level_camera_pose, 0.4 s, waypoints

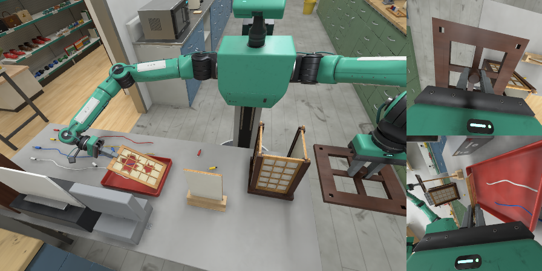R -463 684 536, 84 50 -19, -49 87 12, 6. L 386 477 279, 0 100 -1, -98 0 21, 27. Base. Camera 819, -6 73 68, 100 8 0
R384671384584550481451587512006 L597619320500600499402500521027 B500500500

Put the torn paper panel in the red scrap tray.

R385675384584550479451586511053 L597619320500600500402500521000
